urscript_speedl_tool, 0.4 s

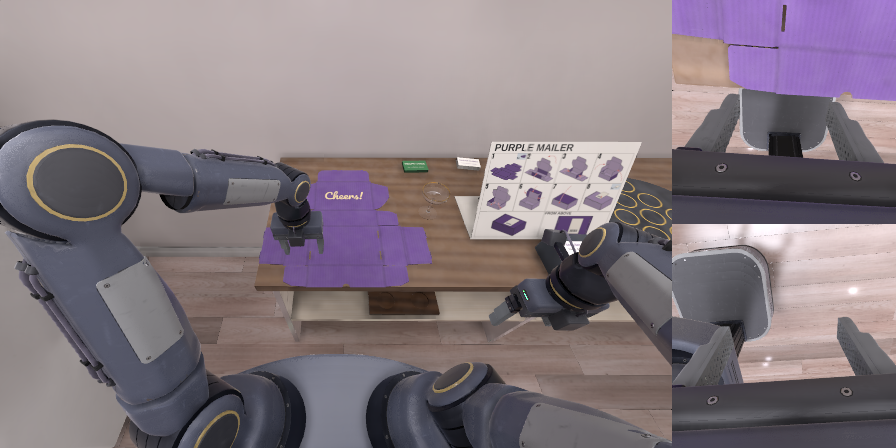R 350 504 167, -2 100 -1, 100 2 0, 91. L -81 573 366, 5 100 0, 100 -5 0, 75. Base. Head 0 52. Camera 1511, 0 79 61, 100 0 0

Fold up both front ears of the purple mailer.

speedl(in_tool([0.153, -0.137, 0.086, 0.04, 0.00, 0.00]), a=5) # right
rq_move(60) # right
speedl(in_tool([-0.013, -0.089, 0.067, -0.02, 0.00, 0.00]), a=5) # left
rq_move(81) # left
set_base([0.000, 0.000, 0.000])
set_head([0.00, 0.00])
